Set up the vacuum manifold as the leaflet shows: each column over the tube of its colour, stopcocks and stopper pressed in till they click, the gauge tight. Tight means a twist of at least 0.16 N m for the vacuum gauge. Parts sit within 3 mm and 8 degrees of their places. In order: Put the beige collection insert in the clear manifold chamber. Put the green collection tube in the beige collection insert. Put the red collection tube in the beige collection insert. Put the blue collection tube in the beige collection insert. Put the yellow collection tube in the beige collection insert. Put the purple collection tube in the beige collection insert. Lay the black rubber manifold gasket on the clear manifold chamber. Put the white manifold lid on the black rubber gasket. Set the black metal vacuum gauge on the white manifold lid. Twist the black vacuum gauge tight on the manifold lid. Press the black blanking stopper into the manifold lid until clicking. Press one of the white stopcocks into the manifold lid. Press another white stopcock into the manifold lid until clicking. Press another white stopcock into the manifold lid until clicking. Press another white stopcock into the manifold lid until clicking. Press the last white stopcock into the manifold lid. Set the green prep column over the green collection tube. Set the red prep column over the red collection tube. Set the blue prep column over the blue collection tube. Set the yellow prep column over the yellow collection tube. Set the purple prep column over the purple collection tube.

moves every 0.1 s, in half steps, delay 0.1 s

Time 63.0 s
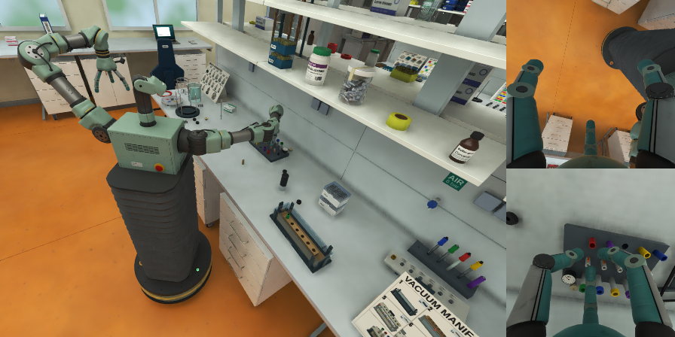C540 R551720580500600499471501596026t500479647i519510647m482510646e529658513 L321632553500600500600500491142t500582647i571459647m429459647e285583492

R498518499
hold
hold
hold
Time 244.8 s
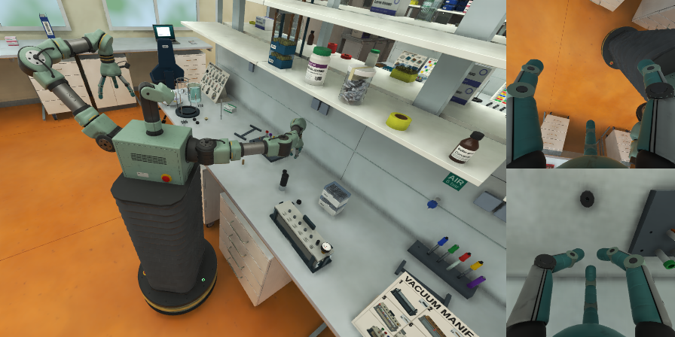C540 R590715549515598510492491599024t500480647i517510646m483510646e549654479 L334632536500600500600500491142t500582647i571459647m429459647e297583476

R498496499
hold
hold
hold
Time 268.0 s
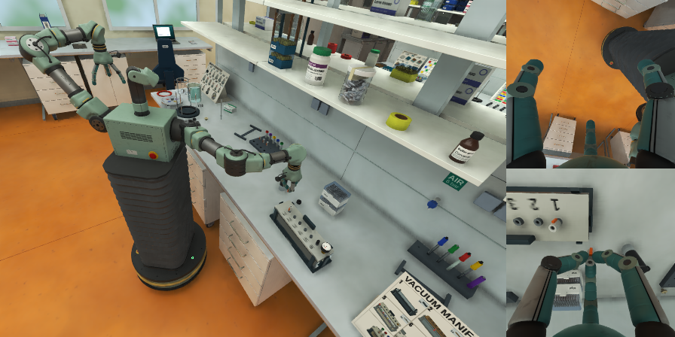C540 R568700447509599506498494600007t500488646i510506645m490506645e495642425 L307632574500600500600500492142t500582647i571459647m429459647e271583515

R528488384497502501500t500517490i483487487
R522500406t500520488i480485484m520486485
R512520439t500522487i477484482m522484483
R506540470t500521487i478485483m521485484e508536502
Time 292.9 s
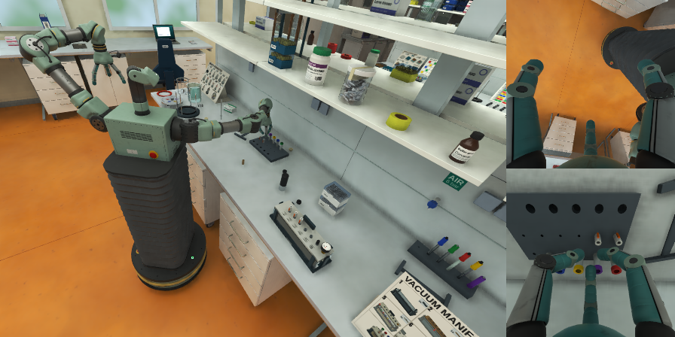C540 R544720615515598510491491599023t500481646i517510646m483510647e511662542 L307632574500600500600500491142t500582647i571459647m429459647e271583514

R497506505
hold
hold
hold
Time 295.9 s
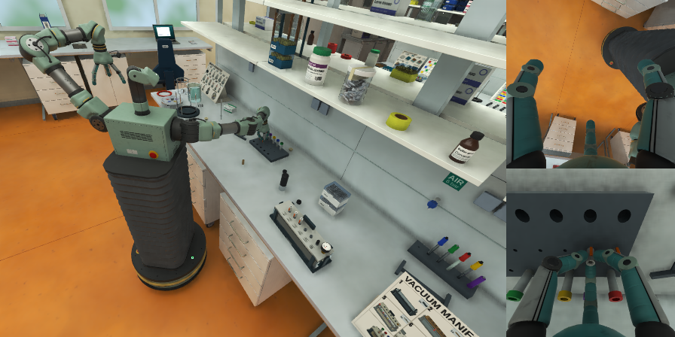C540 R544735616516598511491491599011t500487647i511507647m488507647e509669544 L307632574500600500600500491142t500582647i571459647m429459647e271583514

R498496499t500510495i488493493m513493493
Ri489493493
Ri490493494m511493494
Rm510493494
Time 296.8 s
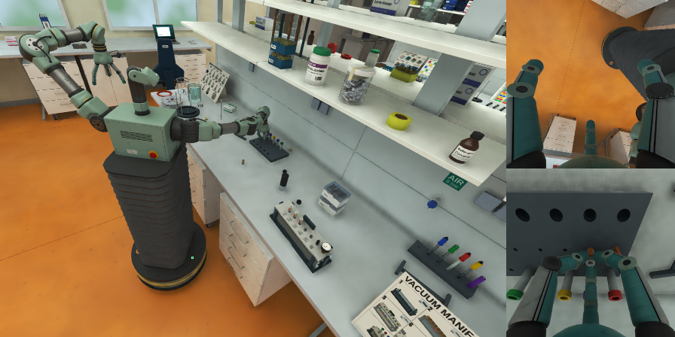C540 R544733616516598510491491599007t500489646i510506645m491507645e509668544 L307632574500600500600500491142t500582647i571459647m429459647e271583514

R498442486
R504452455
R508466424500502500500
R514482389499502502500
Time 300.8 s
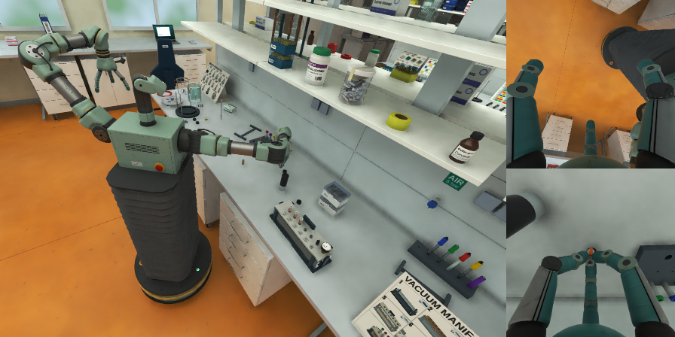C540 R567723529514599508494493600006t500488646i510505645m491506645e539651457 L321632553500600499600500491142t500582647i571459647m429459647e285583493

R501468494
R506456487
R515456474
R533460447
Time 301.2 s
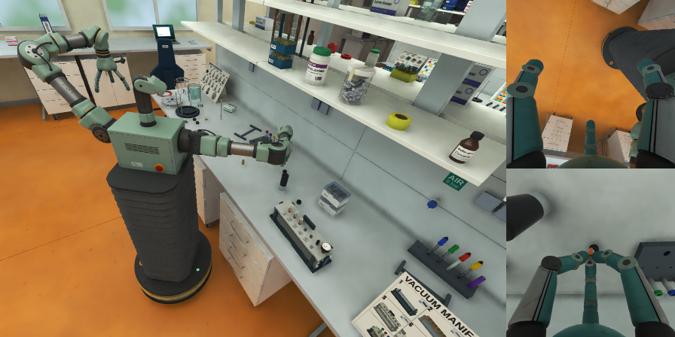C540 R568718527514599508494492600006t500488646i510505645m491506645e539650455 L322632553500600500600500491142t500582647i571459647m429459647e285583493

R552464416499502502500
R567468390
R575472378
R575474370499500502500e480480441
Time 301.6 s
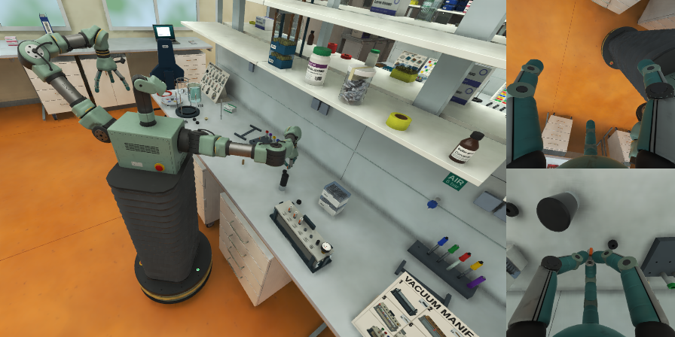C540 R579712510513599508495493600006t500488646i510505645m491506645e536645445 L321632553500600500600500491142t500582647i571459647m429459647e285583493

R570474365499502502500e482486447
R561474361e480488446
R551474358499502502500e475484446
R540472353497502501500t500525484i476482481m523481480e472484444
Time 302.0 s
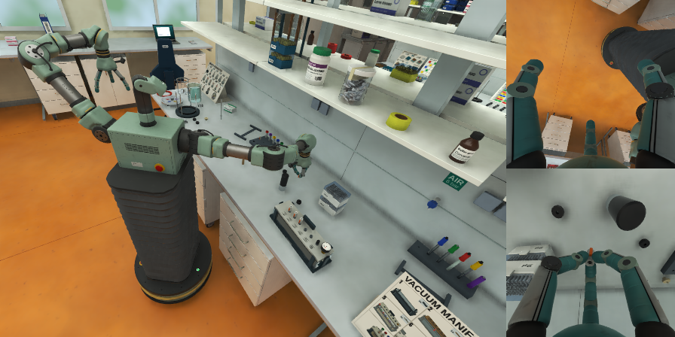C540 R591709486511599508496493600006t500488646i510505645m491506645e532643435 L321632553500600500600500491142t500582647i571459647m429459647e285583493

R531472350
R519472347497502501500
R508474346
R495472346499502502500
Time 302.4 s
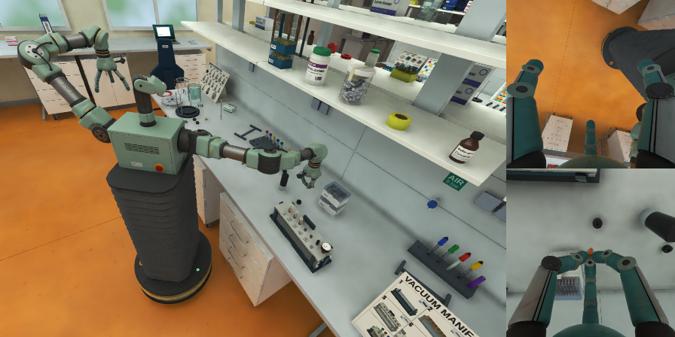C540 R596704460511599506497494600006t500488646i509505645m490505645e526639425 L321632553500600500600500491142t500582647i571459647m429459647e285583493

R485474348499502502500e456488439
R473474349
R464476351499502502500
R459476356
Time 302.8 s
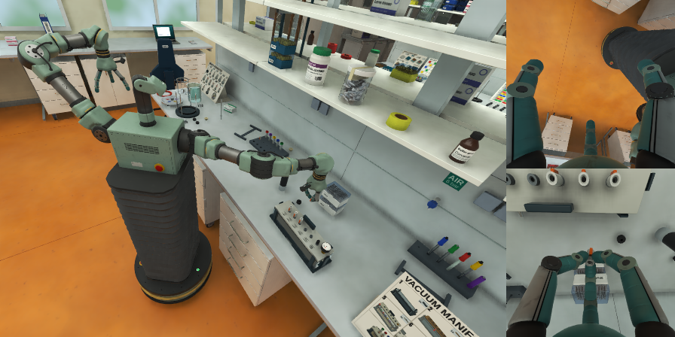C540 R592700433510599506498494600006t500488646i509505645m490505645e518637414 L321632553500600500600500491142t500582647i571459647m429459647e285583493

R457480364499502502500
R460488381
R468500402497502501500
R478522436e483522476
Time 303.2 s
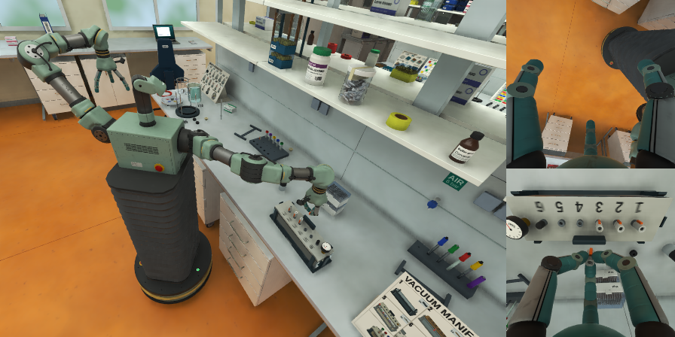C540 R585698411509599505499495600006t500488646i509505645m490505645e510635406 L321632552500600500600500491142t500582647i571459647m429459647e285583493

R489542468
R496550489t500525483i477481480
R498544499
R497528501
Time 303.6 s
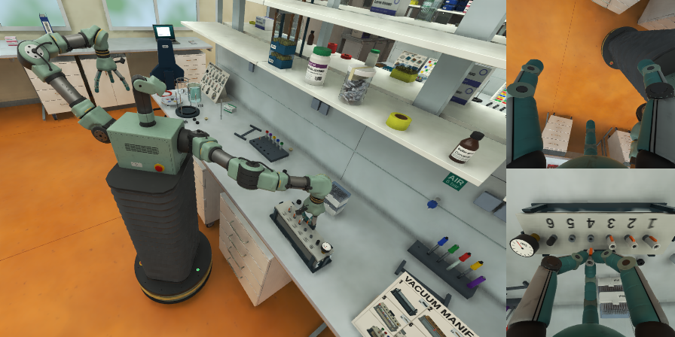C540 R584706407509599505500495600007t500488646i510505645m490505645e509641403 L321632552500600500600500491142t500582647i571459647m429459647e285583493

R497512501500500500500
hold
hold
hold
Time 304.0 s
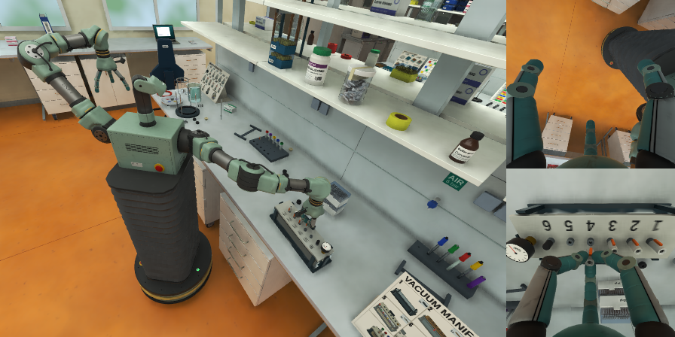C540 R584708407509599505500495600007t500488646i510505645m490505645e509642403 L321632552500600500600500491142t500582647i571459647m429459647e285583493

hold
hold
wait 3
R497498501498494499500
R496500500496486498500
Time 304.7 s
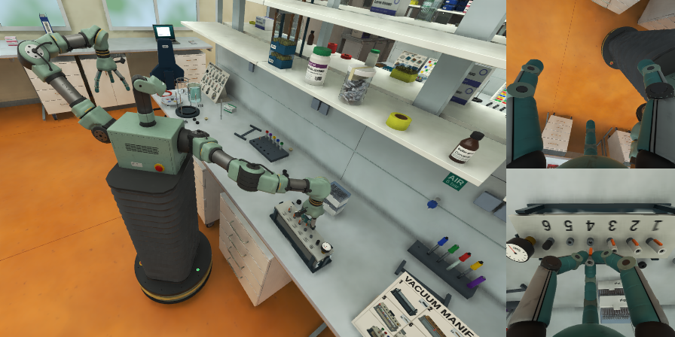C540 R584708407509600505499496600007t500488646i510505645m490505645e509642403 L321632552500600500600500491142t500582647i571459647m429459647e285583493

R496502500495482497500
R494502499495482497500
R496504500496488498500t500526483i478482481m522482481
R496506500
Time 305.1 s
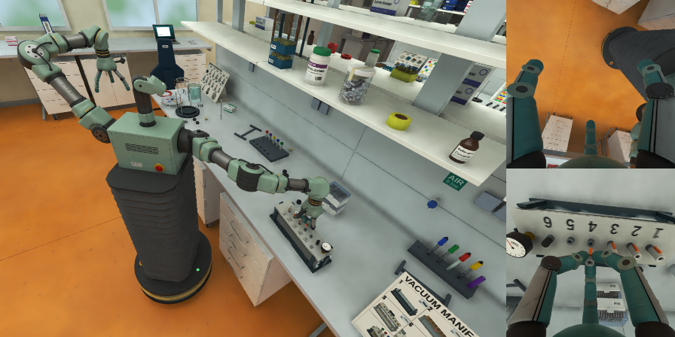C540 R584709407510599502489499599007t500488646i510505645m490505645e509642403 L321632552500600500600500491142t500582647i571459647m429459647e285583493

R498510499
R498514499
R498518499
R498520499
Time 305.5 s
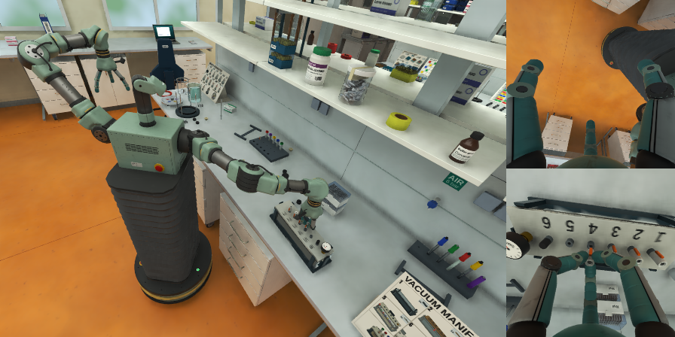C540 R584712407510599502488499599007t500488646i510505645m490505645e509643403 L321632552500600500600500491142t500582647i571459647m429459647e285583493

R498516499
R498508499
hold
hold
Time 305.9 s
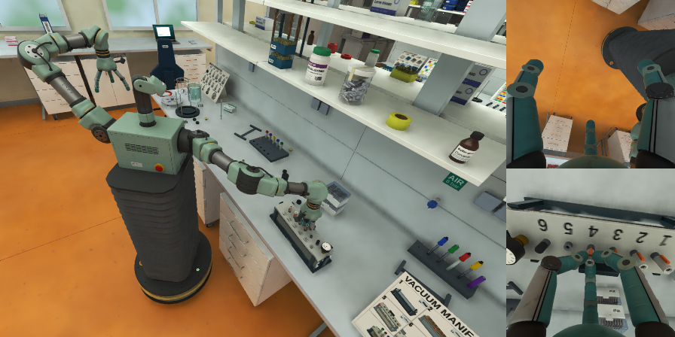C540 R584715407510599502488499599007t500488646i510505645m490505645e509645403 L321632552500600500600500491142t500582647i571459647m429459647e285583493

R497498501
hold
hold
R498500499
R498504499
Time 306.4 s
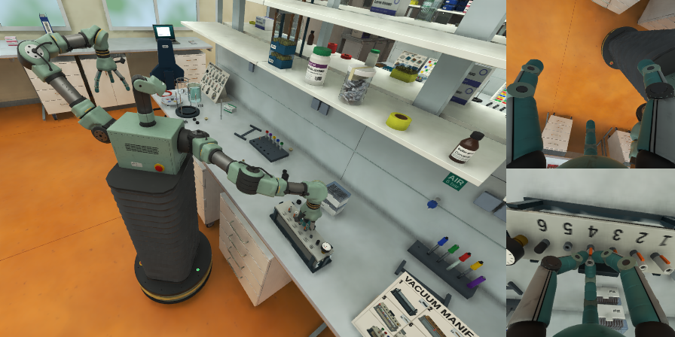C540 R584715407510599502488499599007t500488646i510505645m490505645e509645403 L321632552500600500600500491142t500582647i571459647m429459647e285583493

R498510499
R497514501
R497522501
R498528499
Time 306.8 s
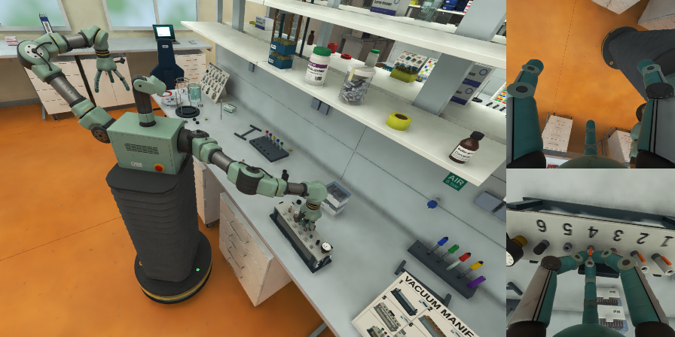C540 R584716407510599502488499599006t500488646i509505645m490505645e509646402 L321632553500600500600500491142t500582647i571459647m429459647e285583493

Rt500524485i473485478m527485478
R500522500
R502508501
R502494501t500518490i480487485m521487485
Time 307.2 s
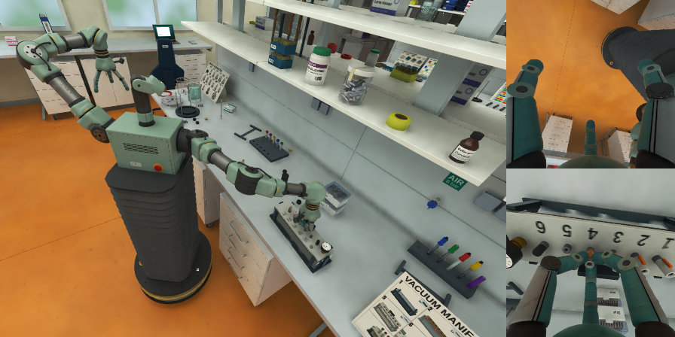C540 R583716407511599502488499599006t500488646i508506644m491506645e509646402 L320632553500600500600500491142t500582647i571459647m429459647e285583493

R502490501t500506497i493495496m508495496
R500490500t500499500i501500500m499500500
Rt500498500i501501500m498501500
Rt500497499i501501499m497501499
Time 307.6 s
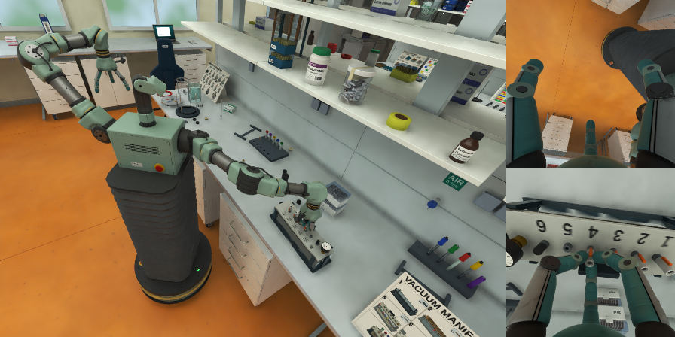C540 R584716407510600502488499599010t500486646i511506645m490507646e509645403 L322632552500600500600500491142t500582647i571459647m429459647e285583493

hold
hold
R498496499
Rt500500501i502501501m499501501
Rt500499501i503501501m498501501
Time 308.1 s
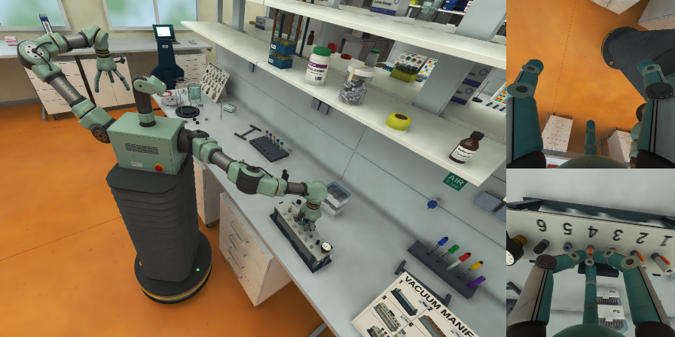C540 R584715407510599502488499599015t500483646i512508645m487508645e509645403 L321632552500600500600500491142t500582647i571459647m429459647e285583493

R498494499
R498482499i502501501m498501501
R497466501t500499500i502501501
R497448501i502501501
R495440506m499500501e493468501
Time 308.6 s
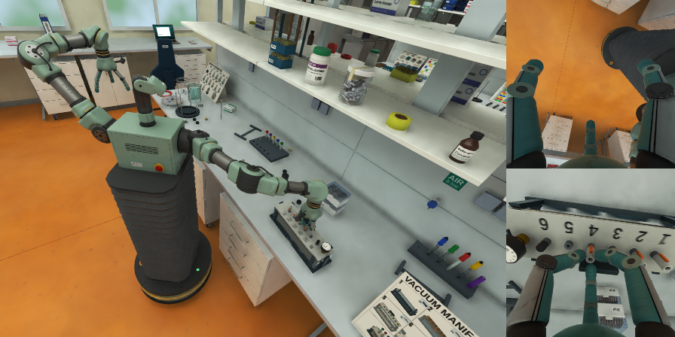C540 R584712407510599502488499599019t500482646i515509646m485509646e509642403 L321632552500600500600500491142t500582647i571459647m429459647e285583493

R490450531t500499501e492476498
R484468561503500499500e491482496
R479486594505500498500e491488496
R473494616505500498500m499500500e495492497
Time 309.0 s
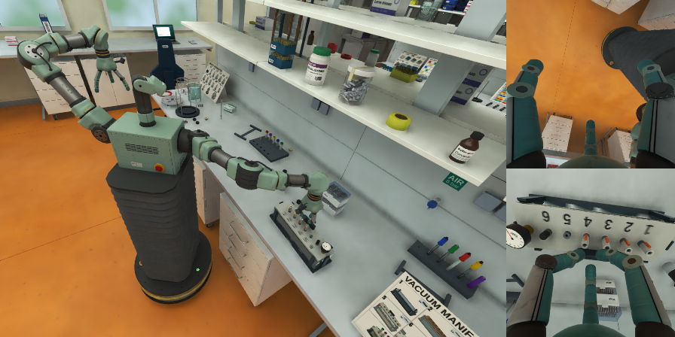C540 R582704414510599503488498599020t500481647i515509646m484509647e507638402 L321632552500600500600500491142t500582647i571459647m429459647e285583493

R469500632505500498500e503498504
R468500640507500499500e510506507
R465504645507500499500
R465504650508500497500
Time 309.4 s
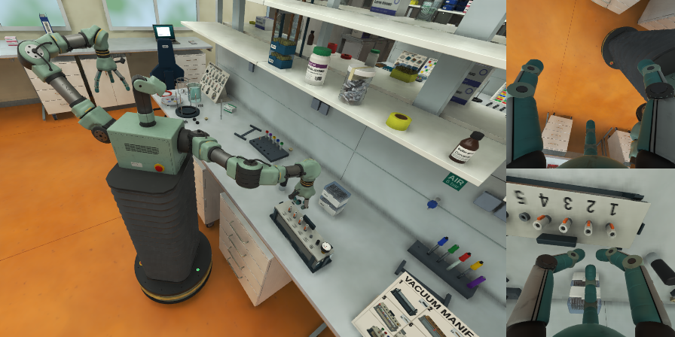C540 R578705437511599506488495599021t500481647i515509646m484509647e509638403 L321632552500600500600500491142t500582647i571459647m429459647e285583493

R464508652508500497500
R464506652508500497500i501501501e542518538
R465506650507500499500e550522549
R465506650507500499500e554524558
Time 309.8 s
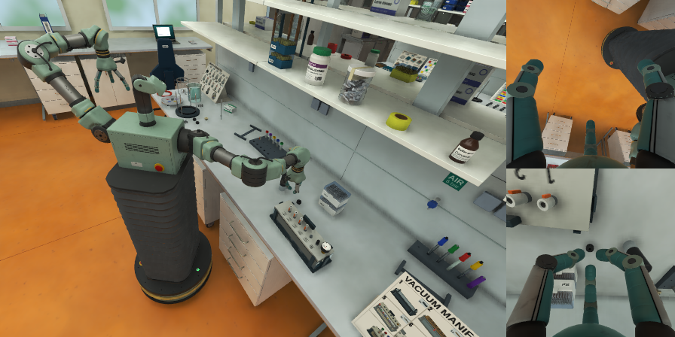C540 R572706464513599510488491599021t500481647i516509647m483509647e516640410 L321632553500600500600500491142t500582647i571459647m429459647e285583493

R465506650507500499500
R464506652508500497500
R464506652508500497500
R465506650508500497500t500499500
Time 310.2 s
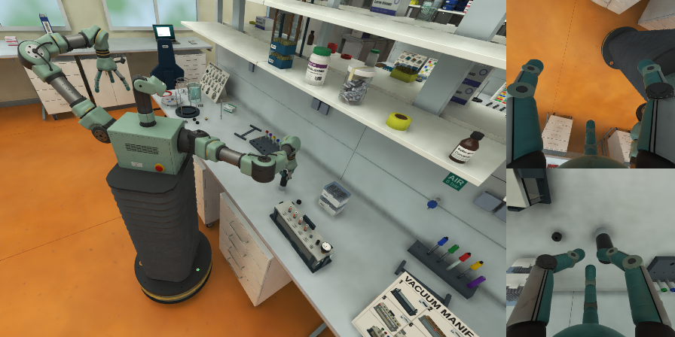C540 R566708491514598514488488599022t500481647i516510647m483509647e526644423 L321632553500600500600500491142t500582647i571459647m429459647e285583493

R465506650507500499500e555526602
R463506649507500499500e550532607
R465504650508500497500
R465504650508500497500i501500500m499501500
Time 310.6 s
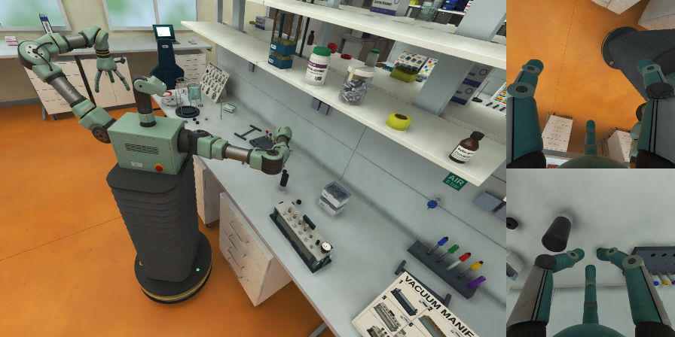C540 R560709518514597518488484598022t500480647i516510647m483509647e535649442 L321632553500600500600500491142t500582647i571459647m429459647e285583493

R465506650508500497500
R463506649508500497500
R465506650508500497500
R465504650508500497500
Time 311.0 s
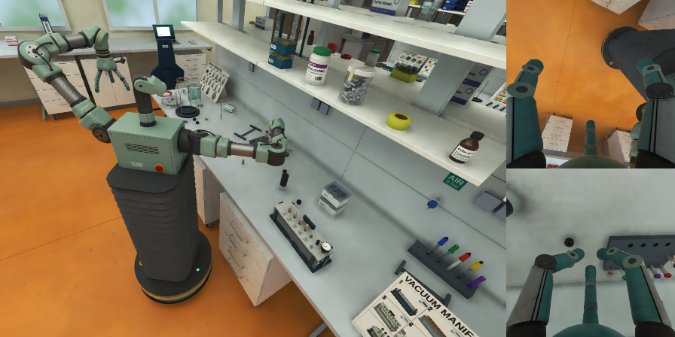C540 R554711545516596522488480597024t500480647i517510647m483510647e540654465 L321632553500600500600500491142t500582647i571459647m429459647e285583493

R465506650508500497500
R463506649508500497500t500499500e486524642
R463504649508502497500
R463502649508500497500
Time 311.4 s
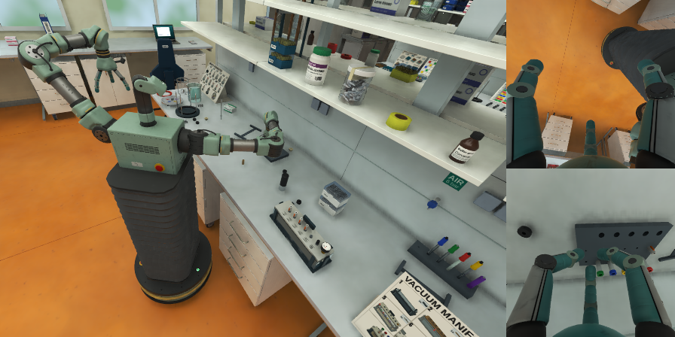C540 R548713572517595526488476596024t500480647i517510647m483510647e538658490 L321632553500600500600500491142t500582647i571459647m429459647e285583493

R464504647508500497500
R465506645508500497500
R467508642508500497500
R468512634508500497500
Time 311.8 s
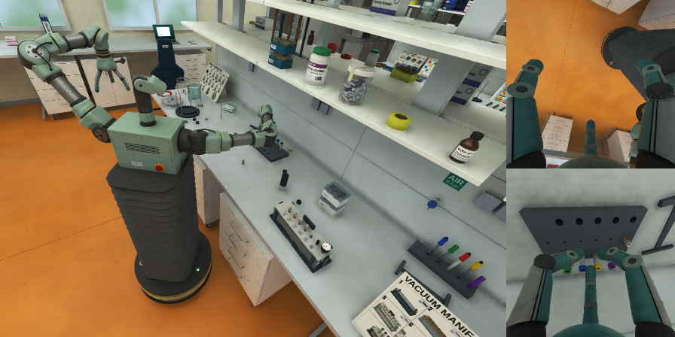C540 R543714599518594530488472595024t500479647i517510647m483510647e529662514 L321632553500600500600500491142t500582647i571459647m429459647e285583493

R469516623506500496500
R473520609506500496500i501501500m499500500
R480522582
R487522549
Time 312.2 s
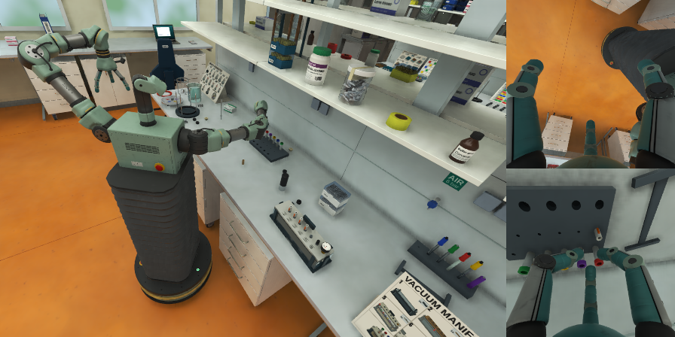C540 R538718621518593532488469594025t500479647i518510647m482510647e515664533 L321632553500600500600500491142t500582647i571459647m429459647e285583492

R494514522504500497500
hold
R501500498
hold
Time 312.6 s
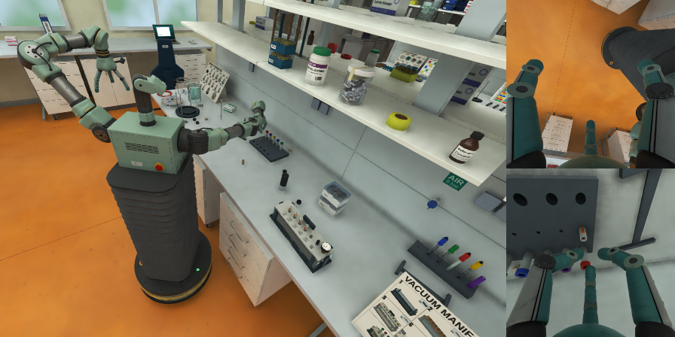C540 R536720626519592534488468594026t500479647i518511647m482510647e512665536 L321632553500600500600500491142t500582647i571459647m429459647e285583492

hold
R500500496
R502506492
R504516491
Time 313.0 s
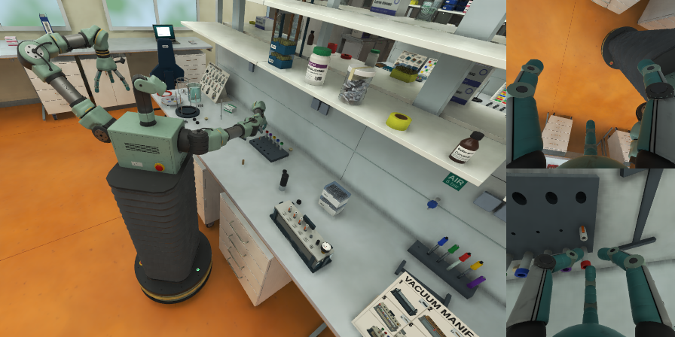C540 R537721626520592534487468594026t500479647i518511647m482510647e512665536 L321632553500600500600500491142t500582647i571459647m429459647e285583492

R502528492
R500542496
R497552496t500501500i499499500m501500500
R497552496
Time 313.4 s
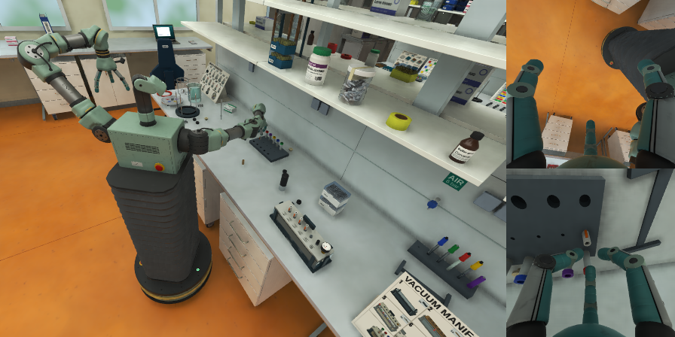C540 R538727625520592534487468594026t500479647i518511647m482510647e511669536 L321632553500600500600500491142t500582647i571459647m429459647e285583492

R497544496
R497530496
R497518496
hold
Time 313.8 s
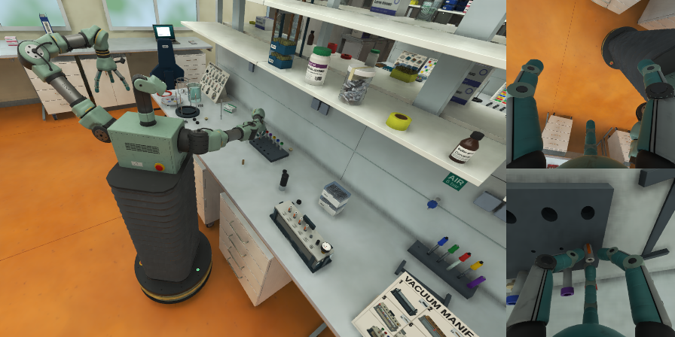C540 R537735625520592534488468594024t500480647i517510647m482510647e509673537 L321632553500600500600500491142t500582647i571459647m429459647e285583492

hold
R499498497
Rt500505500i495497500m504498500
Rt500506500m505497500
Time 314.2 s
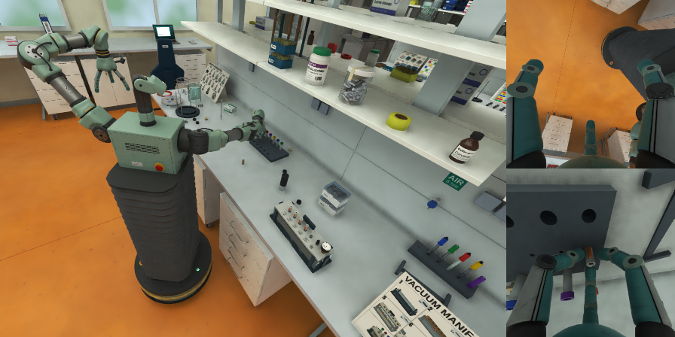C540 R538736625520592534487468594023t500481647i517510647m483510647e509673537 L321632553500600500600500491142t500582647i571459647m429459647e285583492

Rt500506500i494497500m505497500
Rt500505499i495497499m505497499
Rt500502499i496498498m503498499
Rt500506497i492496495m507496496
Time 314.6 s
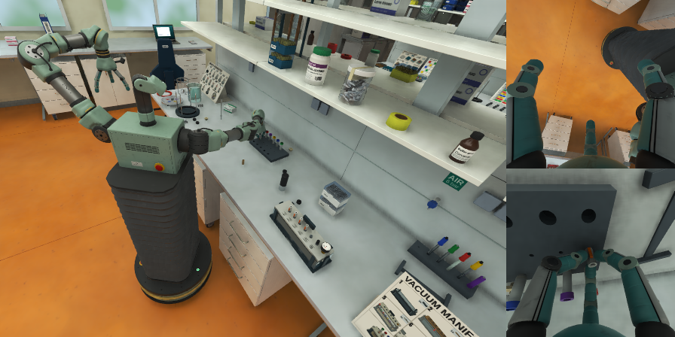C540 R538736625520592534487468594012t500487647i512507648m487507647e509673537 L321632553500600500600500491142t500582647i571459647m429459647e285583492

Rt500509495i488493492m511494493
Rt500510495i488493493m512493493
R497496496m511494494
Rm511495494
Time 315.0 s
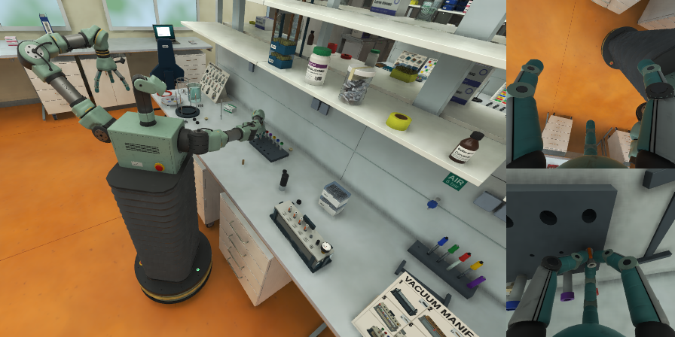C540 R538736625520592534488468594009t500488646i511506646m489506646e509673537 L321632553500600500600500491142t500582647i571459647m429459647e285583492

hold
hold
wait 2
R498494495
hold
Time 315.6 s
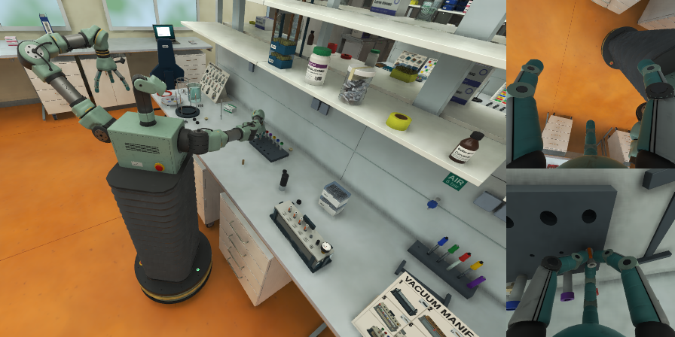C540 R537736625520592534488468594009t500488646i511506646m489506646e509673537 L321632553500600500600500491142t500582647i571459647m429459647e285583492

hold
hold
R497482496t500511494i485491491m514494492
R497462496t500519489i476486483m522489485
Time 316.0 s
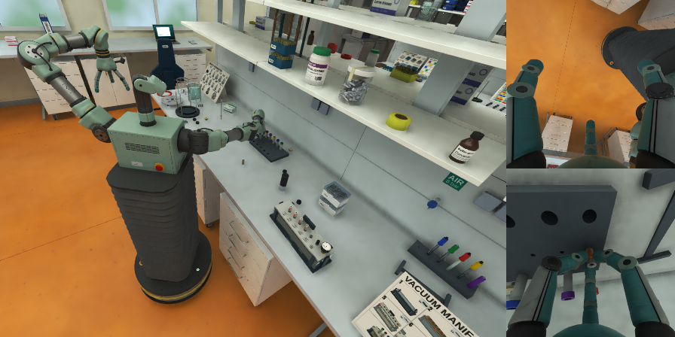C540 R537735625520592534487468594009t500488646i511506646m489506646e510673536 L321632553500600500600500491142t500582647i571459647m429459647e285583492

R499434497t500523485i471483477m527486479
R498420495i471483476
R501422485499502502500i470483476m526487481
R503438470
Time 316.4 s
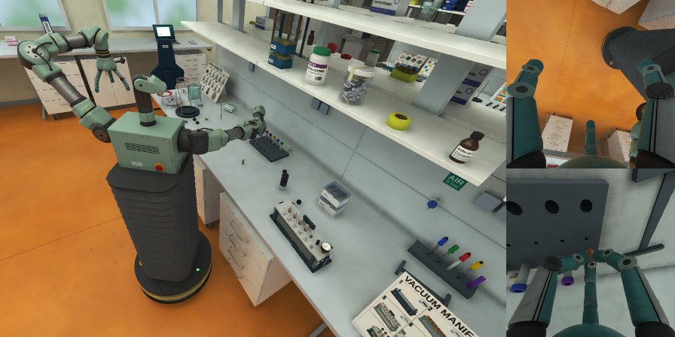C540 R538725625520592534487468594006t500489645i511506646m491505644e513667535 L321632553500600500600500491142t500582647i571459647m429459647e285583492

R512454439
R520466408
R527472380497500501500
R529476363496502503500
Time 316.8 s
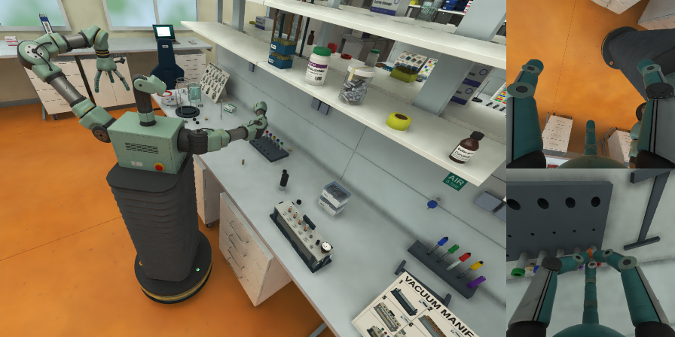C540 R540717614520592533488468594006t500489645i511506646m491505644e525664521 L321632553500600500600500491142t500582647i571459647m429459647e285583492

R531476355496502505500
R531478348
R531478346496502505500
R531478344
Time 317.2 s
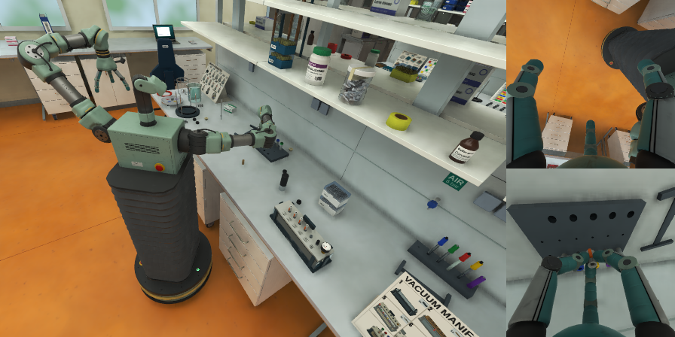C540 R546714589519593532490470595006t500489645i511506646m491505644e536661496 L321632553500600500600500491142t500582647i571459647m429459647e285583493

R532478342496502503500
R535478341496500503500
R534478343496500503500i470482475m525488482
R534478343496502505500e498462359
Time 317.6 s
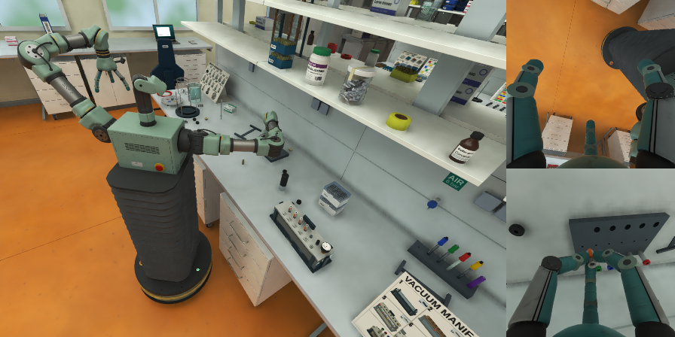C540 R552710561518594530491471595006t500490645i511506646m491505644e540655470 L321632553500600500600500491142t500582647i571459647m429459647e285583493

R531478344e485468362
R531478344496502503500
R531478344495502502500
R532478342495502502500
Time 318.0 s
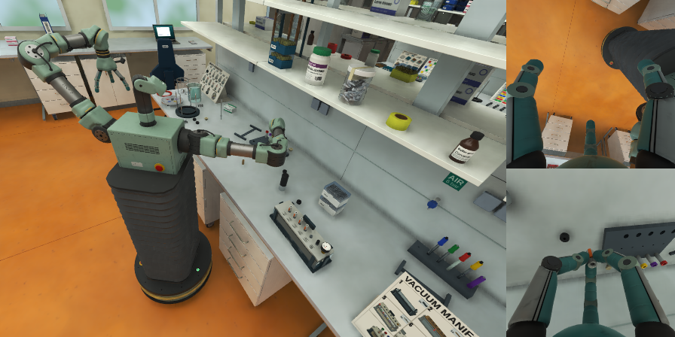C540 R558707534517595528493473596006t500490645i511506646m491506644e536649445 L321632553500600500600500491142t500582647i571459647m429459647e285583493

R532478342496502503500
R532478342496502503500e444476386
R533478345496502503500e443482399
R533478345496502503500e439484406
